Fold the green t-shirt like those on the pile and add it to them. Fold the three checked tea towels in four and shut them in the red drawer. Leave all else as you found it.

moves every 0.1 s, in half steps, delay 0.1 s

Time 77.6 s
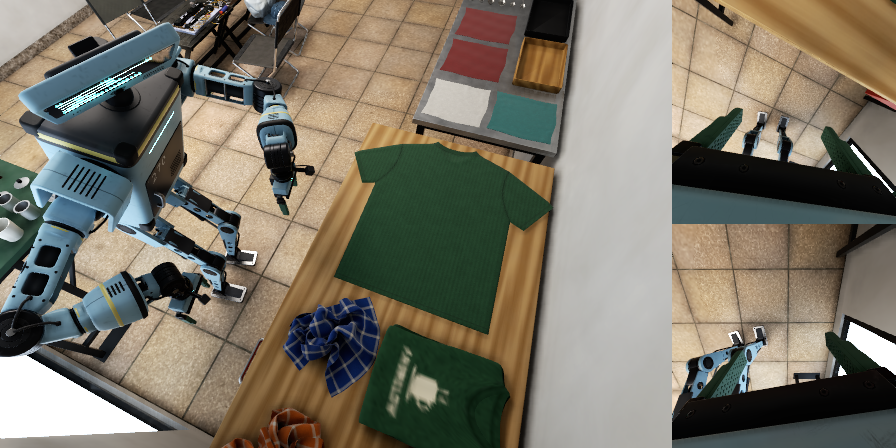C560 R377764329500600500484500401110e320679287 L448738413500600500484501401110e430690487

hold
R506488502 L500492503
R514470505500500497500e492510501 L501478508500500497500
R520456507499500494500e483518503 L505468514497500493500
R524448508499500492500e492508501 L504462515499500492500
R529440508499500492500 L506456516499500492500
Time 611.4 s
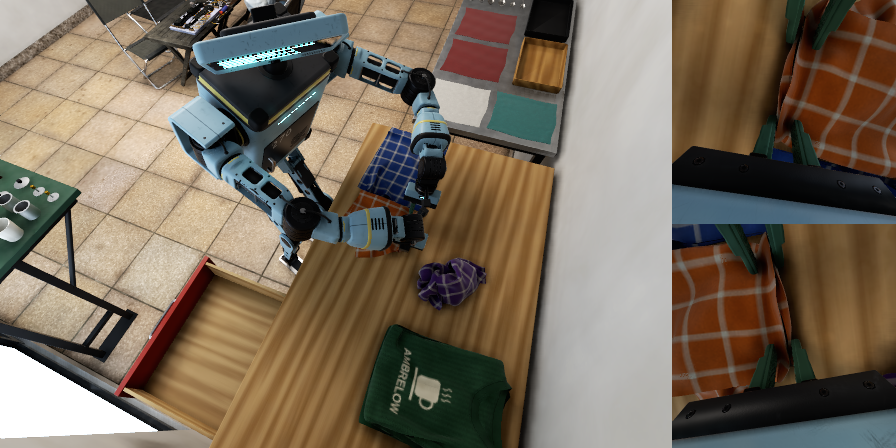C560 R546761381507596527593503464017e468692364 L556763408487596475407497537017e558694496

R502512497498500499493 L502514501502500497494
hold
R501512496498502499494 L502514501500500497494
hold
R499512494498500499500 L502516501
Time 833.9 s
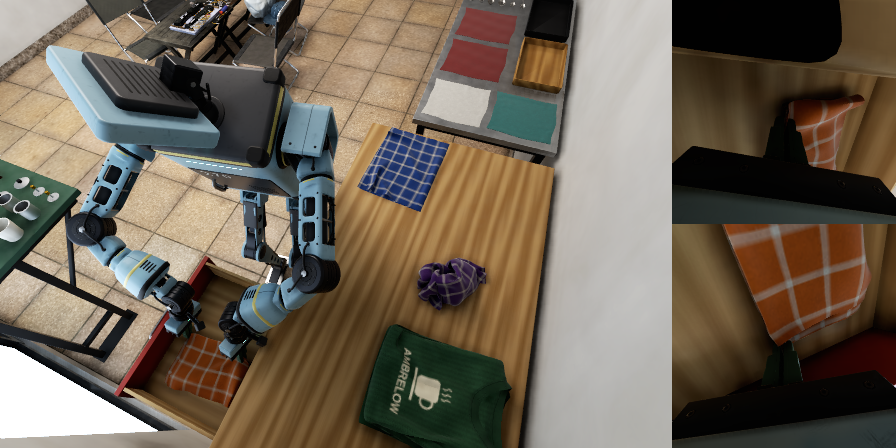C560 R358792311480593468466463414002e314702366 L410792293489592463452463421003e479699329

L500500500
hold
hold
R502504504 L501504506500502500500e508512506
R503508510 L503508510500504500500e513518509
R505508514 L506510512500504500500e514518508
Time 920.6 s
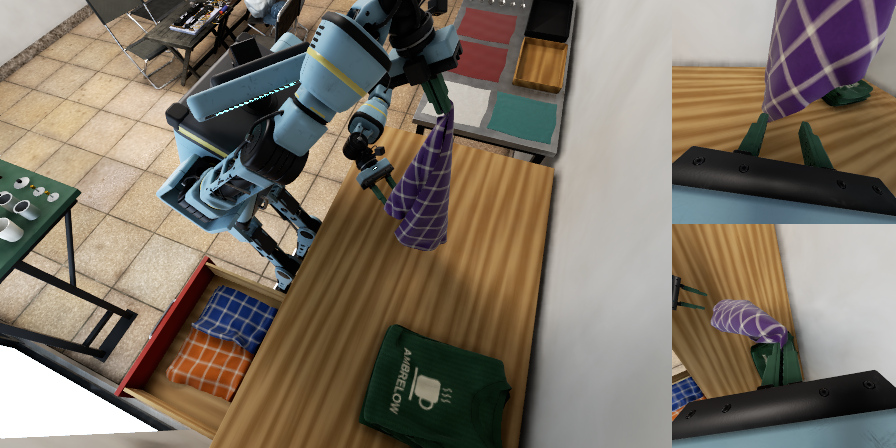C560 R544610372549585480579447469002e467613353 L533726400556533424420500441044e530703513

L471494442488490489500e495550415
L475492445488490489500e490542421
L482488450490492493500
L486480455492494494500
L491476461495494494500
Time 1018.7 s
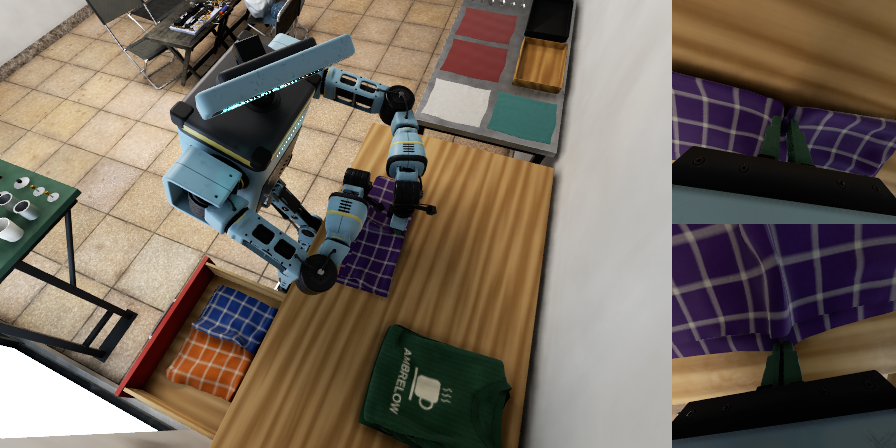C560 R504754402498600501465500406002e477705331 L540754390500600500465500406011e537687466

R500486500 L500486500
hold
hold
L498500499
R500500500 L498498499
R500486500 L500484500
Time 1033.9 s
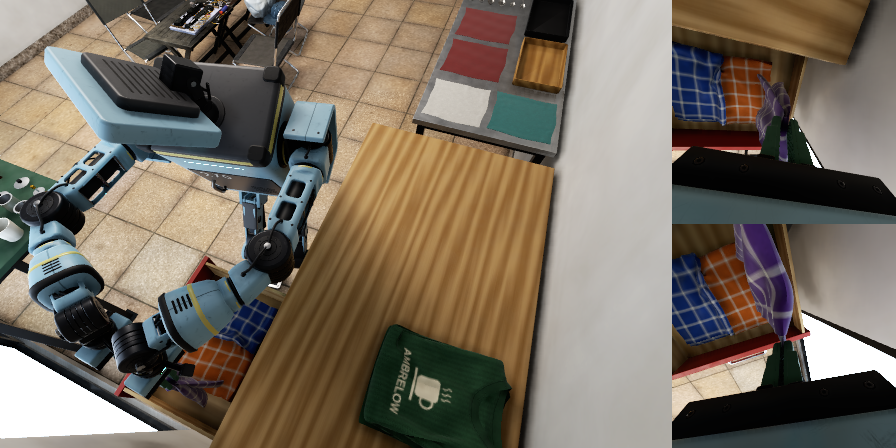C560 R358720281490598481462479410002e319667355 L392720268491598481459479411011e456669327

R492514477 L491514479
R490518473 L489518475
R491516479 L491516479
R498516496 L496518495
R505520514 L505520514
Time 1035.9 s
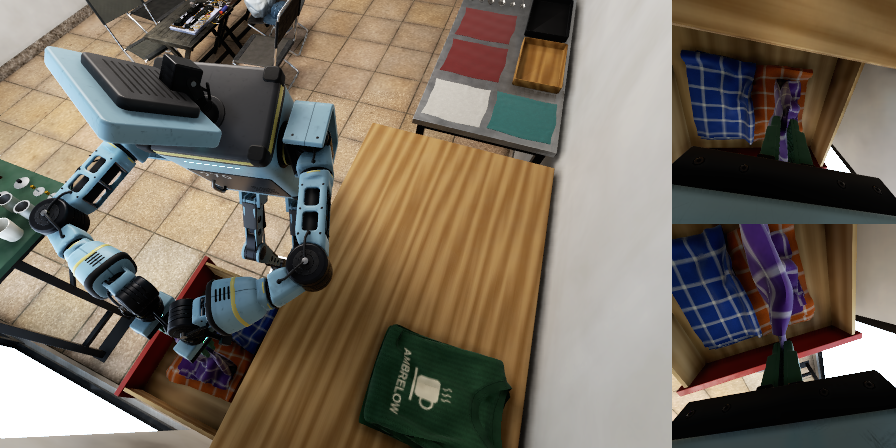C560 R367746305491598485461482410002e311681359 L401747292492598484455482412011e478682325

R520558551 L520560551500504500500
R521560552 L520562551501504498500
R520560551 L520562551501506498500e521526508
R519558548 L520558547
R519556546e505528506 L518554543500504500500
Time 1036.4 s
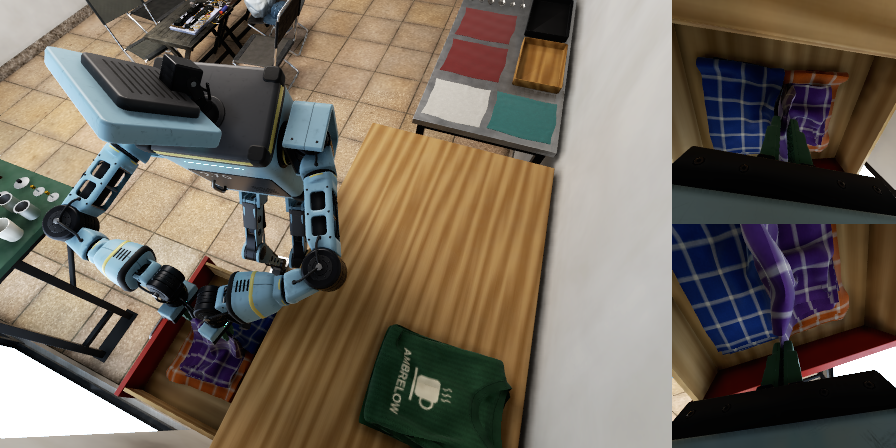C560 R373763319491598485461482410002e311691362 L407763306492598485451483414011e485690327

R517554544 L517556544500504500500
R516552543 L517554542500504500500
R516546539501498498500 L515546538
R514536532 L512536531
R511532530 L511534530
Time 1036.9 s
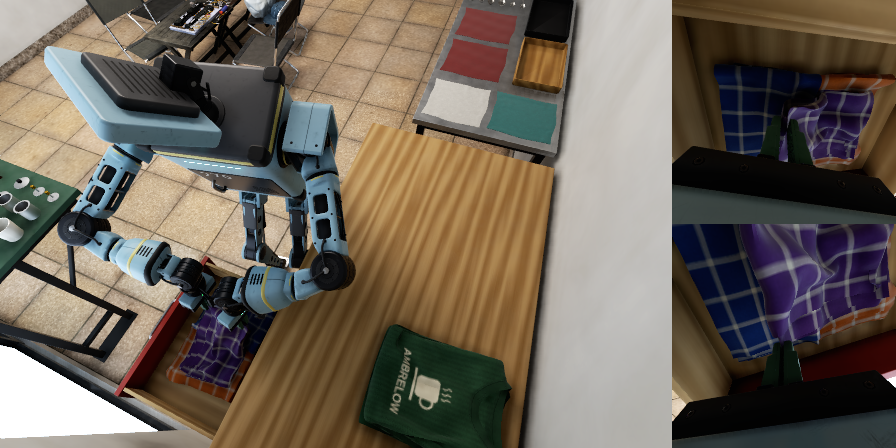C560 R377777331492598485462483409002e313699364 L412777318491598485449483416011e490698331

R510530527 L512532528e505514506
R508518516 L508518516
L502504504
hold
hold
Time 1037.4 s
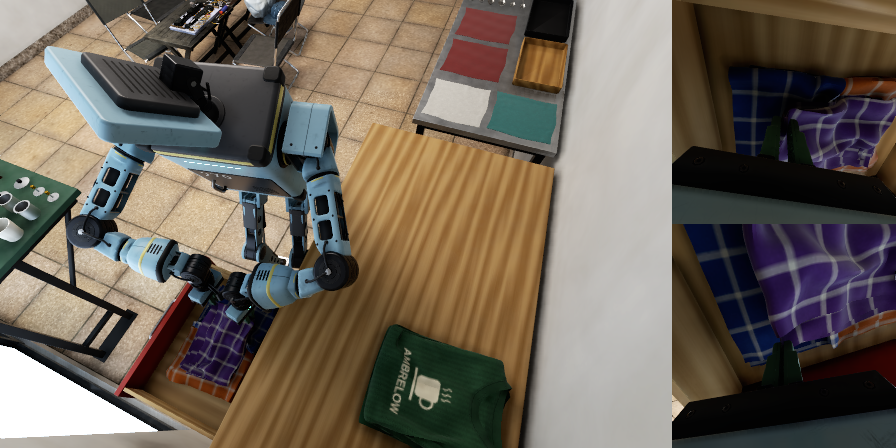C560 R380783337492599485462483409002e314704365 L414783323491598485449483416011e491701332

hold
R501506506 L502508504
R503512510 L505514511
R505516514 L505516514
R505514514 L505514514
R505512514 L505512511
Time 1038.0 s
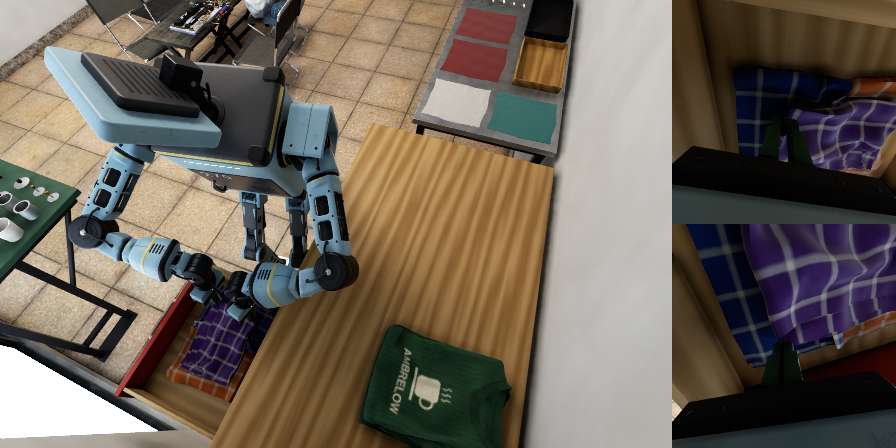C560 R380786339492599485462483409002e315705365 L415786325491598485449483416011e491703333

R505508511 L504508508
R504508508 L503508510
R504508508 L503508510
hold
hold
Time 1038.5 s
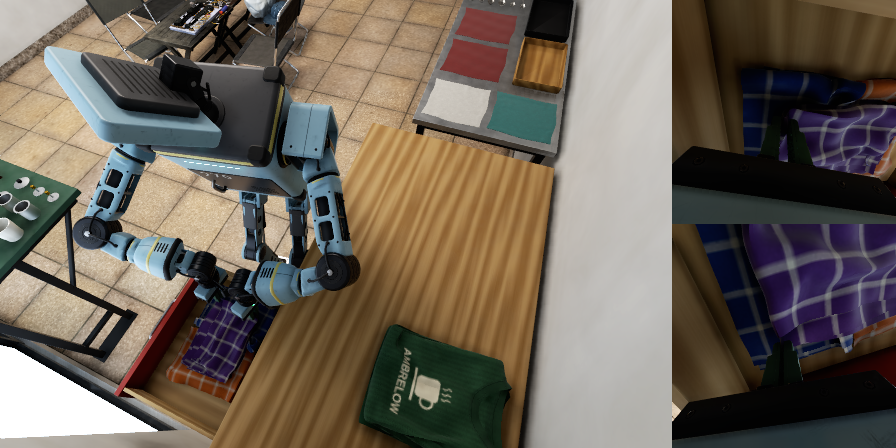C560 R381788341492599485462483409002e316707366 L416788328491598485449483416011e492705334

hold
hold
R500500500500500500510 L502500501500500500508
R500500503500500500506 L500500503
R501500506500500500511 L501500506501500498510
R503500507 L503498507503502500506
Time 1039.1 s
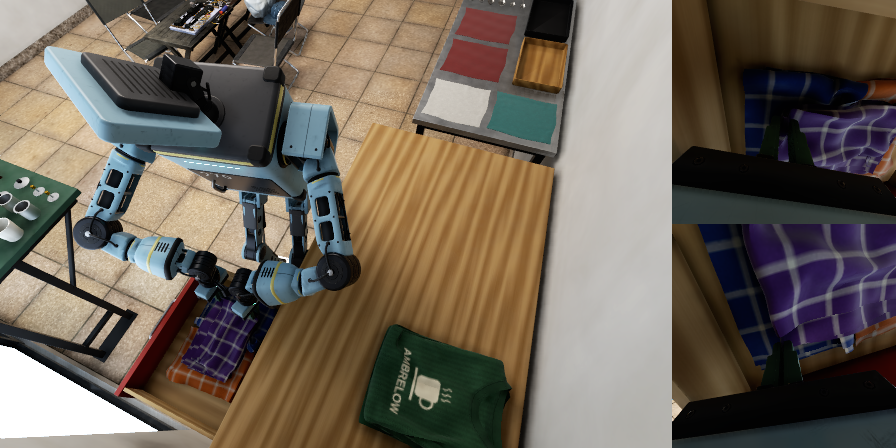C560 R381788342492599485462483409002e316708366 L416788328491599485449483416020e492705334

R503498507503500500518 L504498505503502500505
R504498505e501494496 L502500504
R502498504501500498510 L501498506501498498517
R503494510503500500500 L503494510
R503486512504500498500 L505486511504500498500
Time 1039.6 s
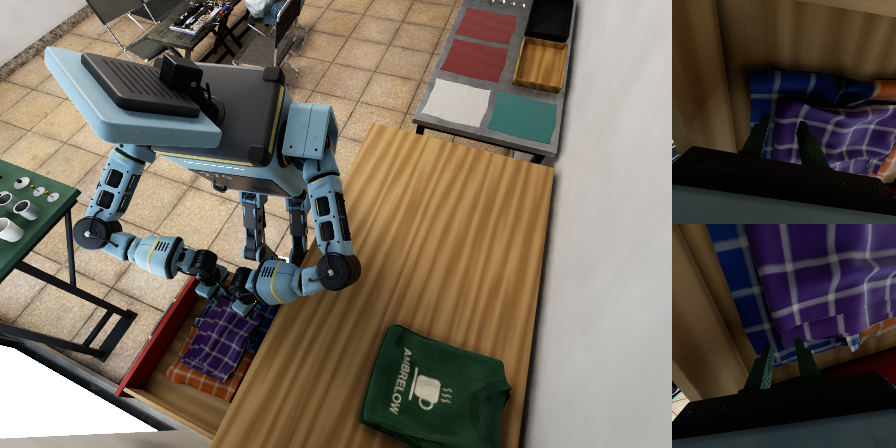C560 R382788344493599486461485409030e316707366 L417788330492599487448485416038e493705334

R504474508504500498500 L504474508505500496500e501480491
R500464503506500499500 L502462504505500496500e501474488
R500458503507500497500 L500458503505500496500e501474491
R499454502507500497504 L499456502507500497503e501474491
R495440489507500497500 L495440489507498497500e498466486
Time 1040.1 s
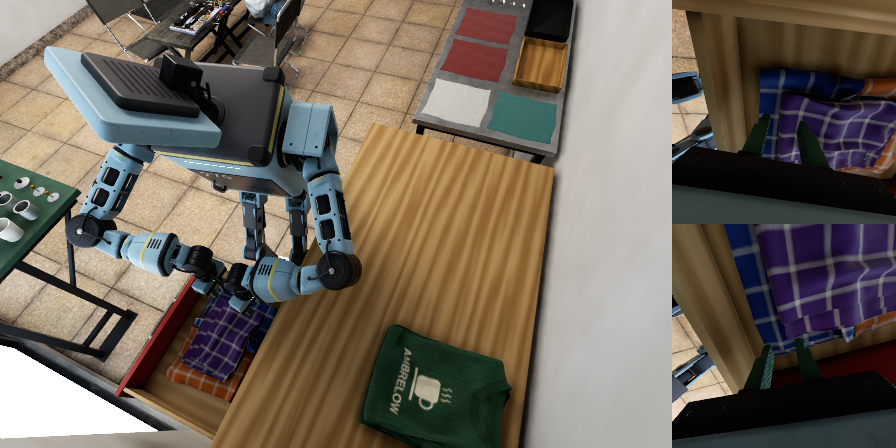C560 R383779345495599491461490408030e314704365 L417779332495599491448490415039e493700332

R492426477507500497503 L491424479506498495500
R488416469507500497500 L488414472505496496500
R486418468507500497505 L488418469507496497500
R487432463506500499500 L487432463505496496500
R484442454503500500505e493458493 L483442456504496498500e478462489
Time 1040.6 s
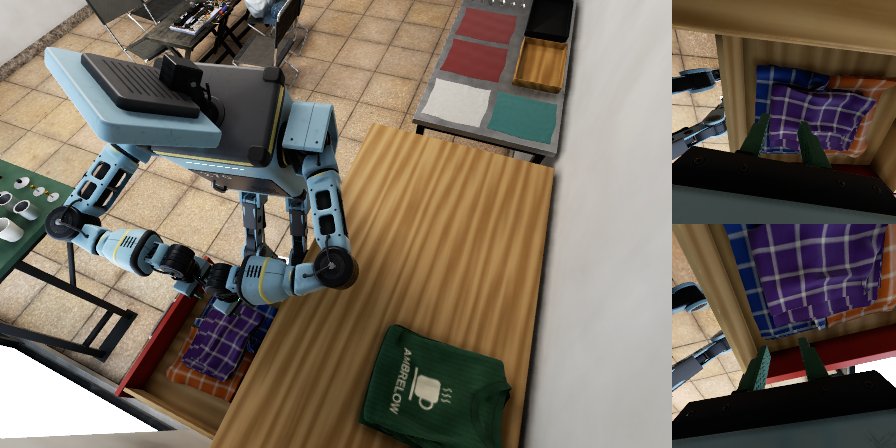C560 R380758338497600497461496408041e309693363 L415758325498600497451496413041e492690328

R479450450503502500500 L481448452503494500500
R479450450504502498504 L479446450503496500500
R481448452 L480448453504496498500
R483450456503500500500 L480450456501496498500
R491470471 L490470473
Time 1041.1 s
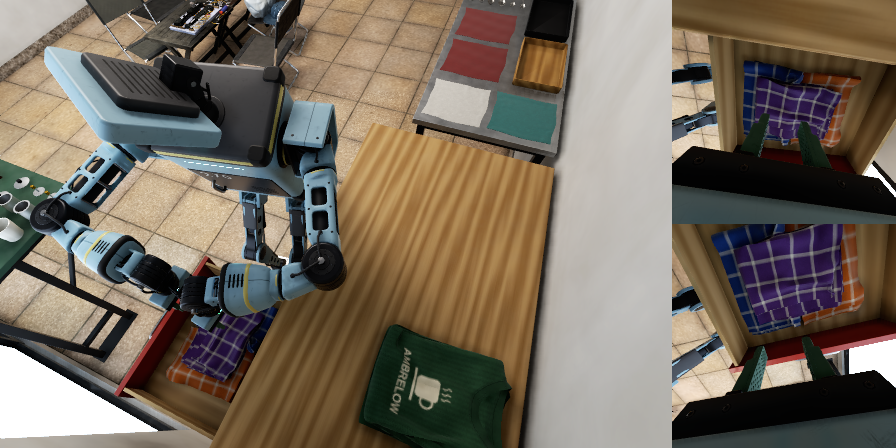C560 R375743325499600500461500408050e308683362 L409743312500600500455500411041e485681326

hold
L501502498
hold
R497500500498498499500 L502500501
R491500499497492500500 L510496503500502500500
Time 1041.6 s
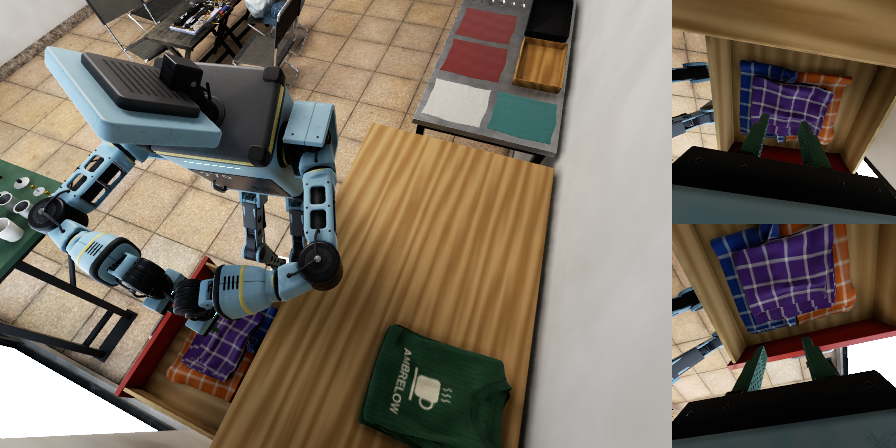C560 R374741323499600501461500408050e308681361 L408741309500600500455500411041e483679325

R484500498496488502497 L520492502500506497503
R478502499494484501500 L525490503498508496500
R476502500493480500500 L528490505497510498500
R474504498493478500500 L532488503497510498500
R472504497493478500496 L534486505498510496505e528482503
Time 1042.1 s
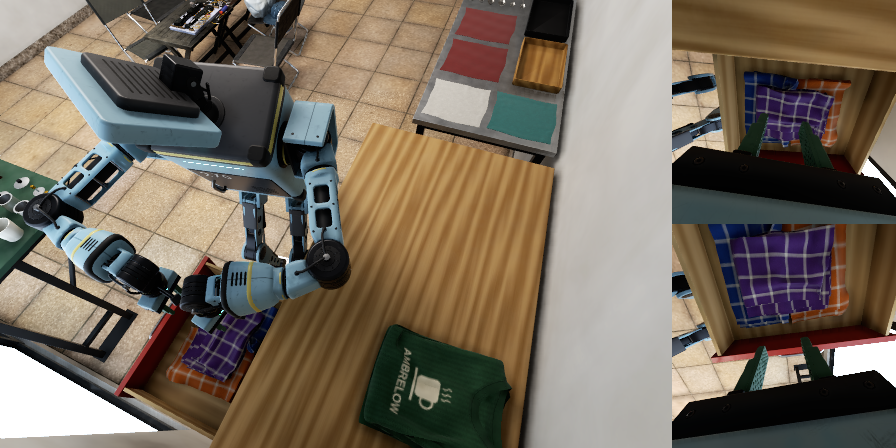C560 R369741323499600495475495403047e304681364 L415739310502600498449499414044e488678326

R471504499493476500500 L535486506498512496500
R470504498491474499500e471492523 L537486507498512496503
R467506498490472500500 L540486506496512495500
R467508498490472500495 L541488505496514495503
R468510499491472499500 L541488505497514493500
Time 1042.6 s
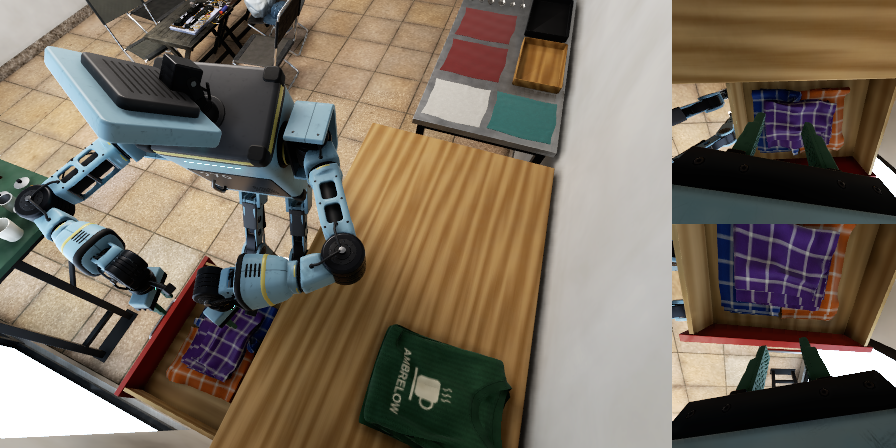C560 R360743322501599487499487401038e296680370 L425735312505600495439499420055e497674327

R467508498490470500500 L540486506497514493504
R467508501490468500500 L541488508496514495500
R467510501491468499497 L543490506498516496500
R467510501492470497500 L543490506498516496500
R466512503492468494500 L541490508496516495503
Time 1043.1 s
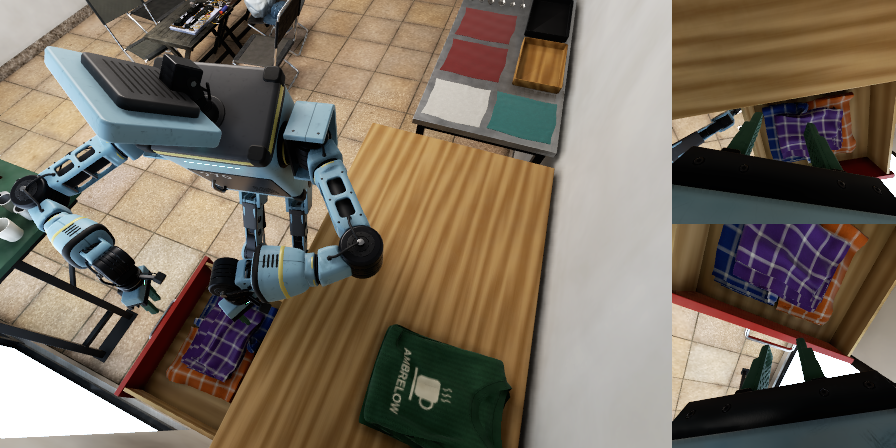C560 R351745322507598479528478407035e288680379 L436731313509599491428500430059e507671330

R466514503492468494500 L540490506495516496500
R466514503492468494500 L538492505497516498500e536488519
R466516503492468494500 L538492505497514498500
R468518504492468494497 L538492505497514498503
R469520505494468495500 L537494507497516498500
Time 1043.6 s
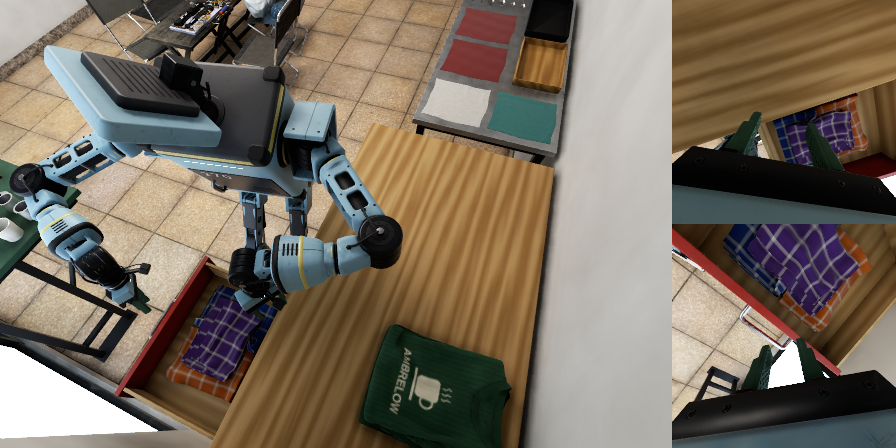C560 R341749323519595475554469422035e280681390 L447729315510598485419499442065e517669335

R470520503494470495500 L535492506495516496500
R476524502494470495500 L535494506497514498500
R479526502494470495500 L533494506497514498500
R483528503494472495500 L531494505497514498500
R486530502494474495497 L529496504497512498504
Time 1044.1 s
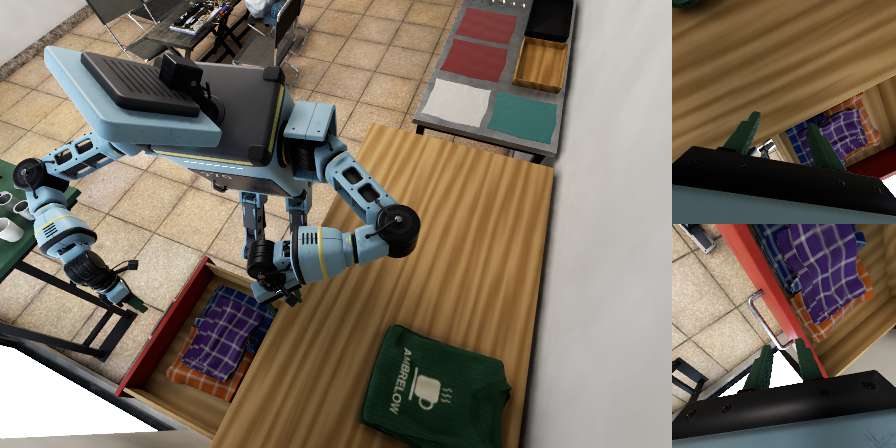C560 R334756324530592477572462442032e277684398 L457727317509598480411499454065e527668342

R489540502495476494500e500512503 L526498504497512498500
R492548501497478493500e505514494 L524498505497512498500
R494558501497480493500 L522498504498510499500
R496562499496482495500 L520498502498508499500
R496562499496484495500 L520498502498508499500
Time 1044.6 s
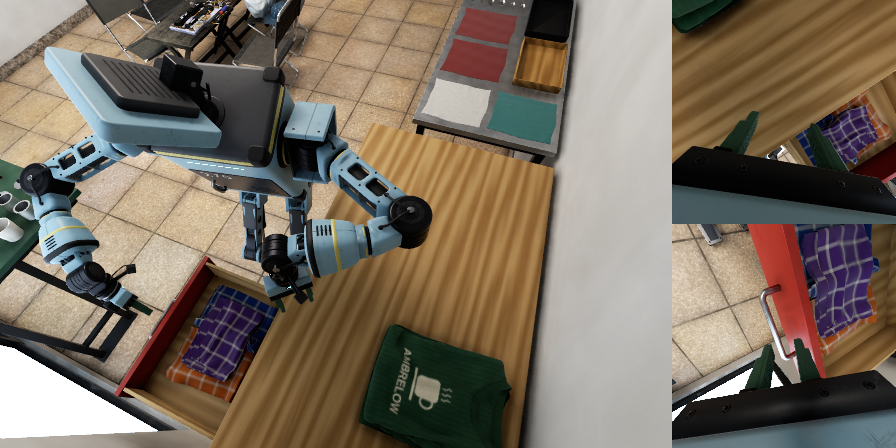C560 R332769324540589481580455460029e278688398 L464726318508597477407499464069e534668348

R497552500498486496500 L515500503498508499500e514492515
R499530502498492499500 L509500501
hold
R500502500
hold
R501502498
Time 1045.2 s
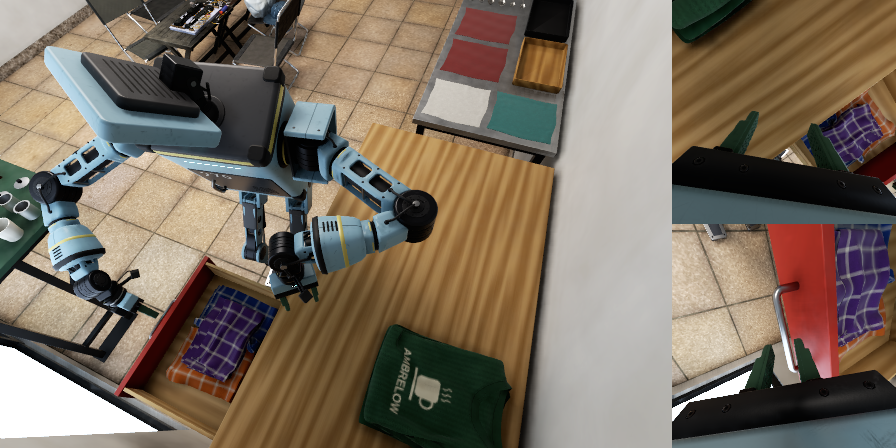C560 R331778324544588483582453468029e280694396 L467726318508597476405500468069e537668351

R507514497
R514528495
R516532494
R517532493
R517532493
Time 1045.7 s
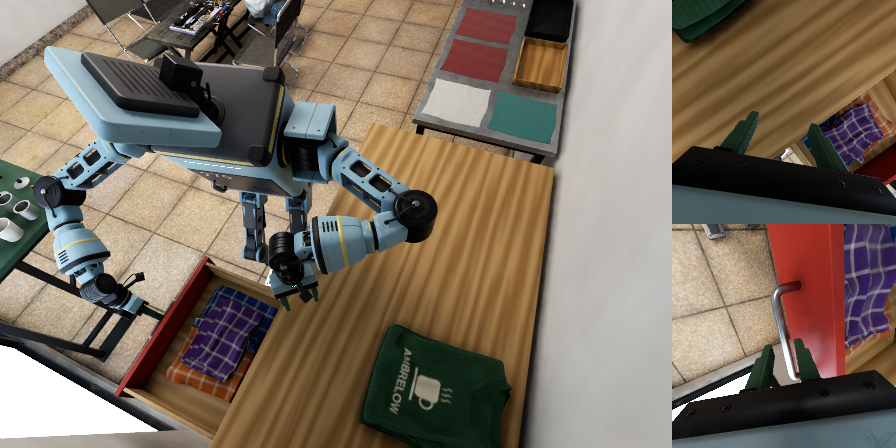C560 R334783323544588483582453468029e283697394 L467726318508597476405500468069e537668351

R516530494
R510518497
R504506498
hold
R500500500500500500471
